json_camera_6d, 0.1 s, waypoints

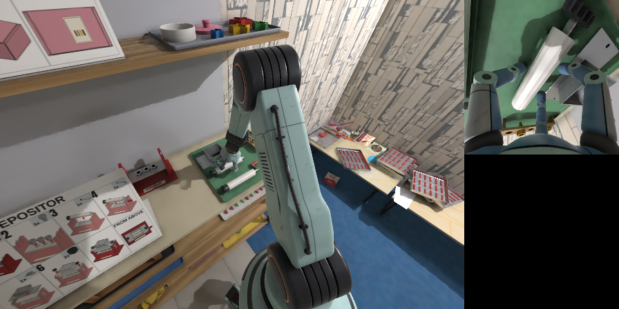R -26 46 869, -18 48 86, -55 -77 32, 62, tips 0 -39 147, 34 20 147, -34 19 146. Base. Camera 1543, 0 -69 -73
{"arm": {"position": [-0.026, 0.046, 0.869], "rotation": [-0.816, 0.411, -0.408, -0.549, -0.772, 0.320], "gripper": 0.062, "thumb": [0.000, -0.039, 0.147], "index": [0.034, 0.020, 0.147], "middle": [-0.034, 0.019, 0.146]}, "base": [0.000, 0.000, 0.000]}

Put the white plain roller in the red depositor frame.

{"arm": {"position": [-0.026, 0.045, 0.868], "rotation": [-0.807, 0.418, -0.416, -0.560, -0.767, 0.315], "gripper": 0.038, "thumb": [0.000, -0.026, 0.147], "index": [0.024, 0.014, 0.147], "middle": [-0.024, 0.014, 0.146]}, "base": [0.000, 0.000, 0.000]}
